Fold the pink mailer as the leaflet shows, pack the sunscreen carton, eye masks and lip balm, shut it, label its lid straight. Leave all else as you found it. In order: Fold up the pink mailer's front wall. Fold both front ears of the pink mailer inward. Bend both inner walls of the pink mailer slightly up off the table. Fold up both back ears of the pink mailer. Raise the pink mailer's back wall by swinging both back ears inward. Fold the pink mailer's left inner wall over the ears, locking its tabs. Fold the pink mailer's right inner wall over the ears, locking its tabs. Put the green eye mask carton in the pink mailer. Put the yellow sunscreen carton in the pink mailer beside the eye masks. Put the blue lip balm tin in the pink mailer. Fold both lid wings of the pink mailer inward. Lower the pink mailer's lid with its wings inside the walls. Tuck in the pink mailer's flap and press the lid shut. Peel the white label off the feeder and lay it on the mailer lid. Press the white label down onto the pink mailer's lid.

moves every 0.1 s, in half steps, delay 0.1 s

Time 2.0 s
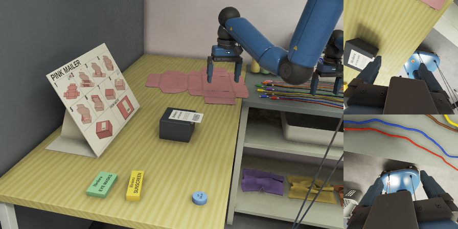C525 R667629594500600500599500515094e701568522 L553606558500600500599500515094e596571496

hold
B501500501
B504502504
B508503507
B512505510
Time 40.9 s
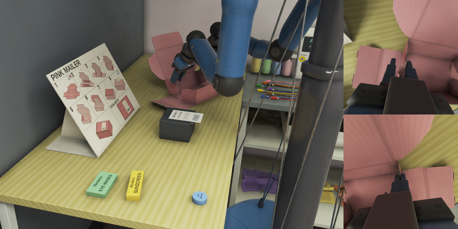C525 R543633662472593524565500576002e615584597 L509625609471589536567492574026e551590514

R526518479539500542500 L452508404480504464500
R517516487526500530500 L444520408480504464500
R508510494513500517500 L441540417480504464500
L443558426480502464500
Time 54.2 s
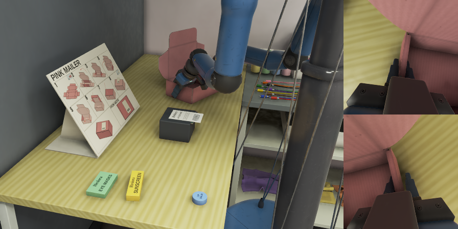C525 R546646661464586537570499571025e626588587 L509646617461586532565500576013e549589521

R495508503
R496504505503500505489
R496504505
hold
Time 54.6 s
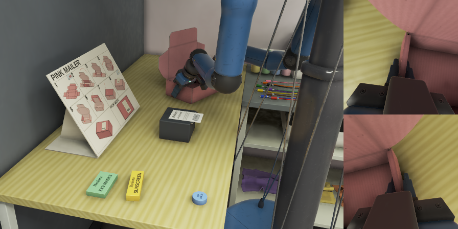C525 R545645661463585536570500572016e627589586 L509645617461586533565500576013e550590520

hold
R499502496 L501500490
R501500485 L503498478
R506500470503500499500 L509498461502500501500
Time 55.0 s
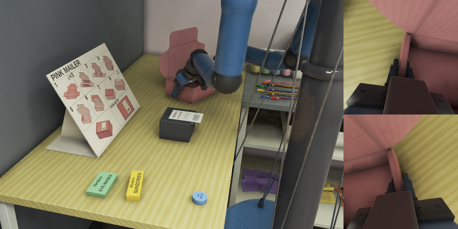C525 R545645660462585536570501572016e627589586 L509645616460585534565500576013e550590519

R508502456501498498500 L515500444502498501500
R510502440501498498500 L520500429502498501500
R511502430501496498500 L522500417502496501500
R513502424501496498500 L524500411502496501500
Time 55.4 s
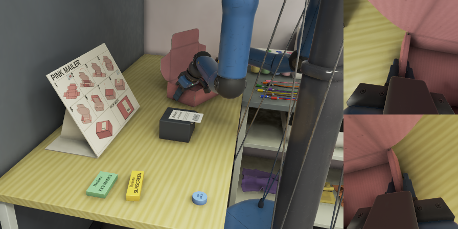C525 R546645650460585535567501574015e633590580 L512645606459585533563500578013e552590508

R513504422501496498500 L524500409500496500500
R511504423501496498500 L524500409500496500500
R510502427501496498500 L522500415500496500500
R510502438501498498500 L518500426500498500500
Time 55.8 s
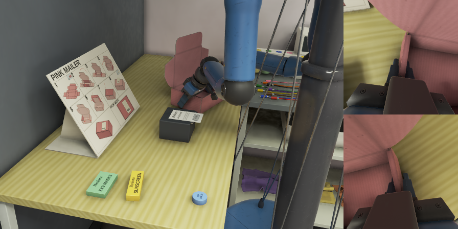C525 R549645633458585533563501578015e643590573 L517645586457585531558500581013e555587490

R508502450501498498500 L517500438500498500500
R505504466 L513500456
R503504480501500498500 L508500471500500500500
L505500485
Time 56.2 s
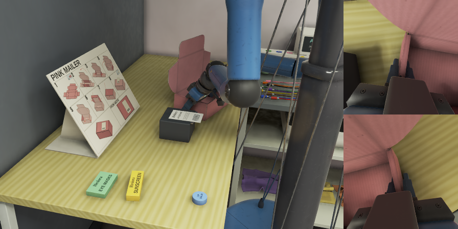C525 R551645621457584532560501580015e649589571 L520645573456585529555500583013e556583478

hold
hold
R500500500500500500500 L500500500500500500500
hold
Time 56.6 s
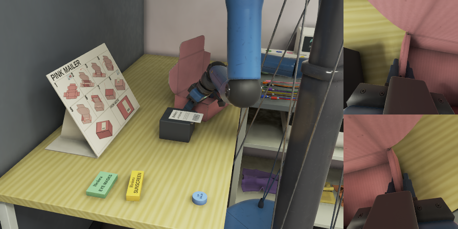C525 R551645619457585531559501580015e650589571 L520645572456585529555501584013e555582476

hold
hold
R499500502500502500515 L500500500500500500516
hold
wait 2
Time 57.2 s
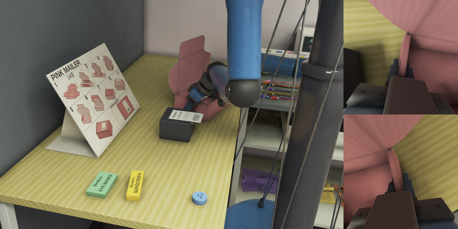C525 R551645619456585530559502581015e650589571 L520645572456585529555500584013e555582476

hold
hold
hold
R501494498501496496500 L499494502
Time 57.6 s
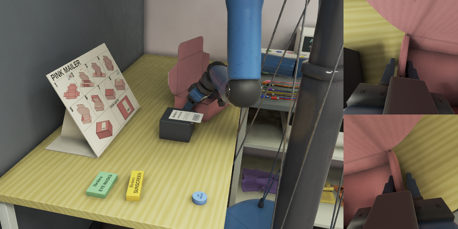C525 R551644619456585530560502580030e650589571 L520645571456585529555500584029e556582476

R501486498500488494500 L499484502499498497500
R503468497495488490500 L503466499495498490500
R508452494489494482500 L506450494487498481500
R515438492482500473500 L513438487482500473500
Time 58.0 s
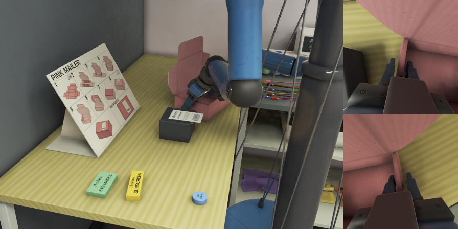C525 R551639619460588525554500584030e648589571 L521639571460588526554500584029e556583477

R523430493478500465500 L518430483478500465500
R528436497478500465500 L516438478477500467500
R529450501480500470500 L511452474480500470500
R518470502487500481500 L506470481487500481500
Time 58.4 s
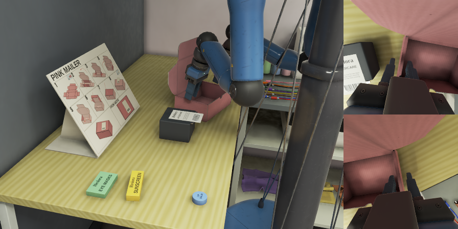C525 R557624618485598509554500584030e635590578 L524624566485598510554500584029e560586488

R508490501
hold
L501500498
hold
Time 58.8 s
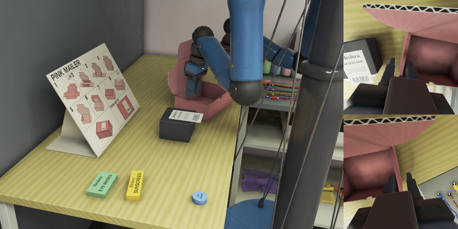C525 R558623618488599507554500584030e633590578 L525623565488599508554500584029e560587490

B497498506
B490495517
B481491531
B473486544
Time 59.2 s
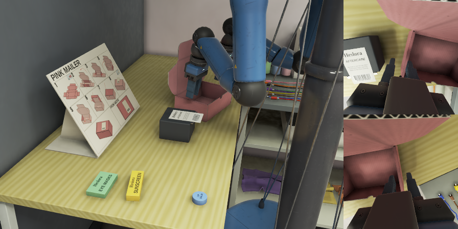C525 R557624615488599507551500586030e633590578 L525623561488599507551500586029e563587488

B467482555
B463480563
B460478568
B459477571
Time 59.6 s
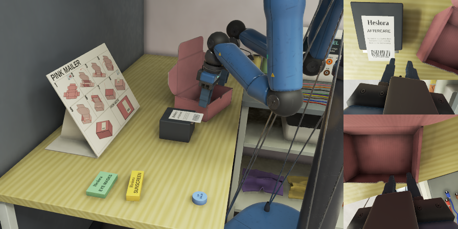C525 R559623597487599505535500594030e639590575 L537623539487599505535500594029e585587475

B460477570
B462479567
B466481560
B471484551
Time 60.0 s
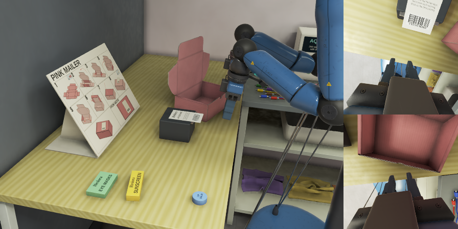C525 R565623576486599502512500599030e649590573 L558623514486599502512500599029e622587462

B477488540
B485492527
B493496513
hold
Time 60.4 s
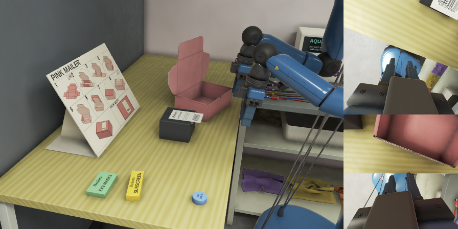C525 R569623569485599500503500600030e652590573 L567623506486599500503500600029e635587460

hold
hold
hold
hold
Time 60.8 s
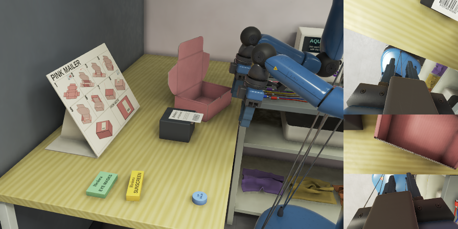C525 R567623569486599500503500600030e652590573 L566623506486599500503500600029e635587460

hold
hold
hold
hold
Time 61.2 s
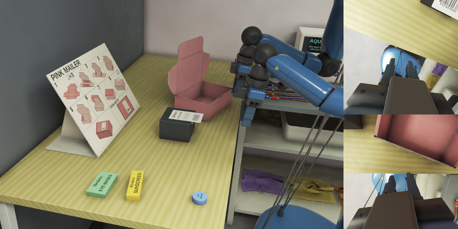C525 R568623569486599500503500600030e652590573 L566623506486599500503500600029e636587460

E512500
E539499
E571497
E597496
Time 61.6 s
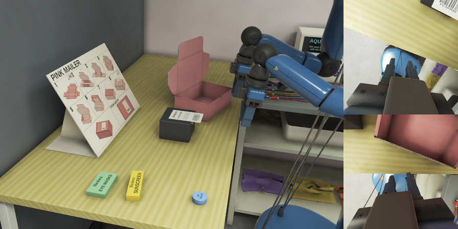C525 R568623569486599500503500600030e652590573 L566623506486599500503500600029e636587460

E606496
E594497
E565498
hold
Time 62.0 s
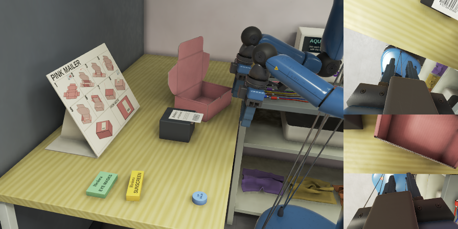C525 R568623569486599500503500600030e652590573 L566623506486599500503500600029e636587460

hold
hold
hold
hold
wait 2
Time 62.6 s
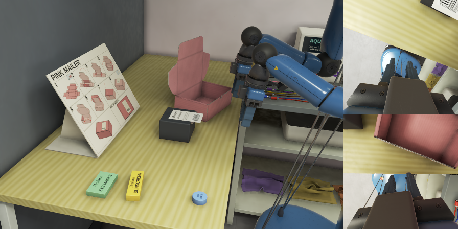C525 R568623569486599500503500600030e652590573 L566623506486599500503500600029e636587460

B504503493
B512508479
B522514464
B527517457
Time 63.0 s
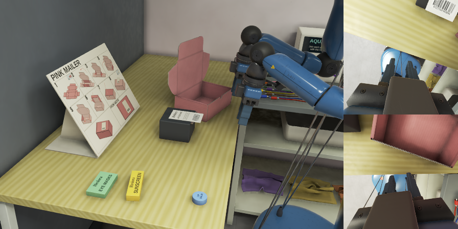C525 R567623572485599501507500600030e651590573 L563622509485599501508500600029e632587460

B525516459
B518512470
hold
hold
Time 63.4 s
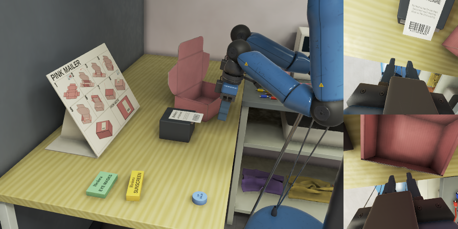C525 R560624579487599502518500598030e646590571 L548624518487599502518500598029e612587461

hold
hold
hold
hold
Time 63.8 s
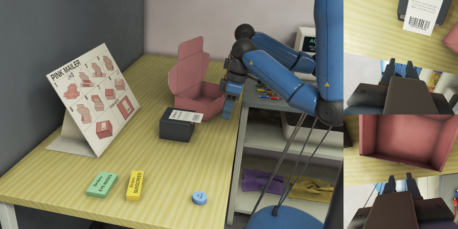C525 R563623579486599502518500598030e646590571 L552622518486599502518500598029e613587461

hold
hold
hold
hold
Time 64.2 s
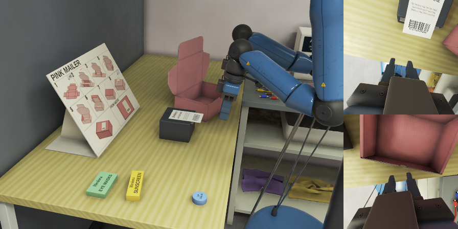C525 R562623579486599502518500598030e646590571 L550623518486599502518500598029e613587461

R516492512499502502504 L487488491500480500500
R532486527495502503500 L470478479500460500500
R555484545493502504500 L442488459498454501500
R578486560493502504500 L419506443499452502500
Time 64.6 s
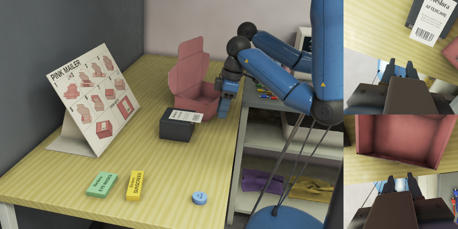C525 R569621585484599499519504598034e652590570 L544620513486599499494500600029e611588466

R586488566495504503500 L411514435499452502500
R586488566495504503500 L409514431499454502500
R585490565495502503500 L407514429499454502500
R581490564495502503500 L406514432498452501500
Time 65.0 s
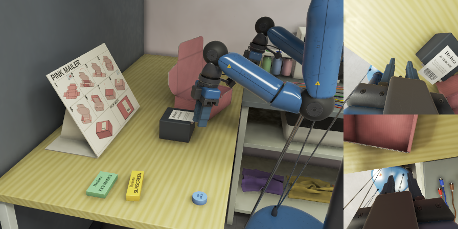C525 R586618598480598495521509597034e662589566 L526623500486599494463500593029e606589474

R566492553 L406514432498452501500
R547494537500502500500 L406516432499454502540
R526498520 L406516434499454502540
R508500506 L408514433499452502540
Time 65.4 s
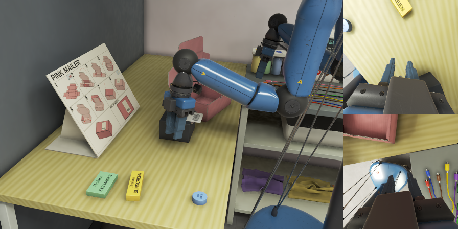C525 R599616608479597493522512597034e664588559 L506627485489599489432501574030e591590480

L408512431499452502540
R498500501500500500500 L408514433499454502530
R500500500 L406514434497454503500
L406514434498456501500
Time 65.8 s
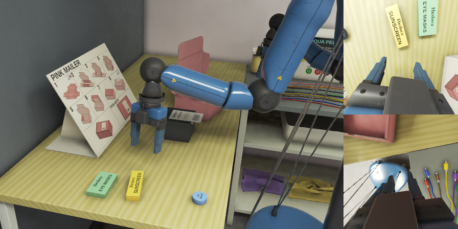C525 R599617608479597493522512597034e664588559 L485630470493599485410500544069e571586479

L406514434499464502500
L411512436499474502500
L428510446501486502500
L449506464
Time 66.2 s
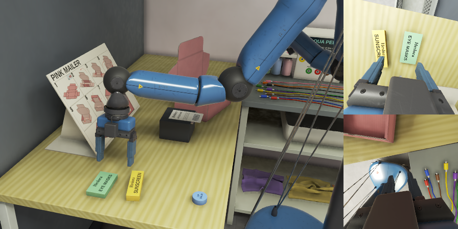C525 R599617608479597493522512597034e664588559 L465633455497599483402500521080e549577474

L473504482
hold
L500498500498500501500
hold
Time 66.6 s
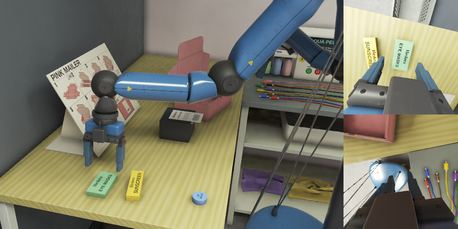C525 R599617608479597493522512597034e664588559 L461634451496599483402500520080e542572472

hold
hold
hold
L498514499
L493528496500500500497
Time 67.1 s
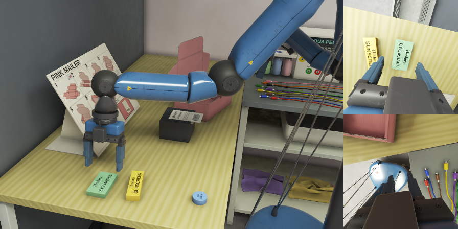C525 R599617608479597493522512597034e664588559 L460634451496598483402500520080e542572472

L492544492
L494554491
L496548493
L498534494501502502500
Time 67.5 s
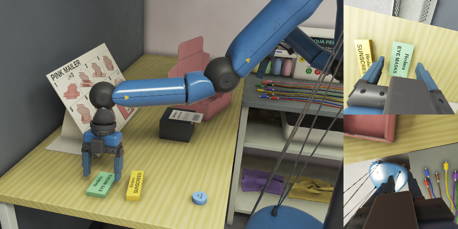C525 R599617608479597493522512597034e664588559 L459643450497598483402500520080e538569471

L499516498501502502497
L502504499
L500498500500500500497
hold
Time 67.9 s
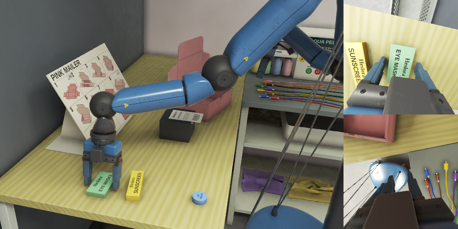C525 R599617608479597493522512597034e664588559 L459648449496598483402499521074e537568470

L500500500500500500497
hold
L500500500500500500497
hold
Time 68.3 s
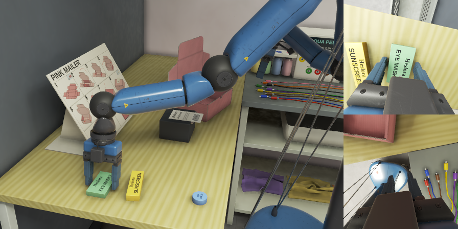C525 R599617608479597493522512597034e664588559 L459648449496598483402500521068e537568470

L500498500500500500497
hold
L500500500500500500497
hold
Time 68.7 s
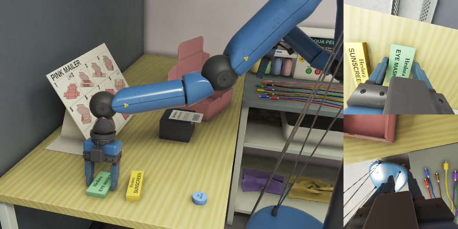C525 R599617608479597493522512597034e664588559 L459648449496598483402500521062e537568470

L500498500500500500497
hold
L500500500500500500497
hold
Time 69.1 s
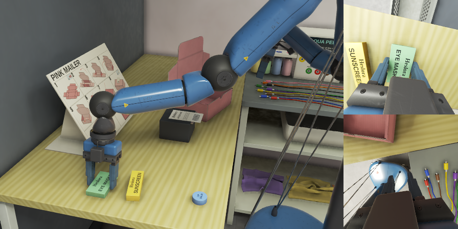C525 R599617608479597493522512597034e664588559 L459648449496598483402500521056e537568470

hold
L500476500500516500500
L502446501500532500500
L506418509500536500500
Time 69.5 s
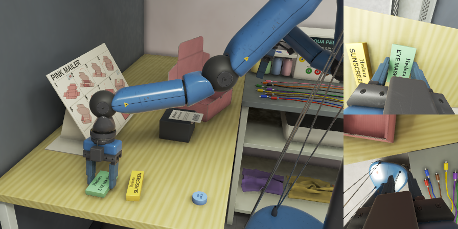C525 R599617608479597493522512597034e664588559 L459646449495598483403500526054e538569470

L514402521500536500500
L530422552500536500500
L547454583500536500500
L556480597499536498500
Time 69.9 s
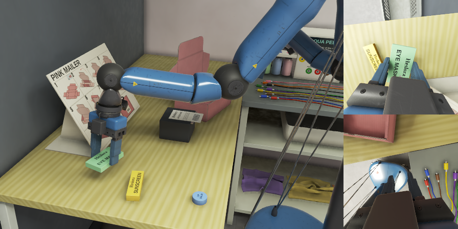C525 R599617608479597493522512597034e664588559 L462628455490598485414499552054e547576473

L558494603499538498500
L558500603500538500500
L560500602500536500500
L560500602501536498500
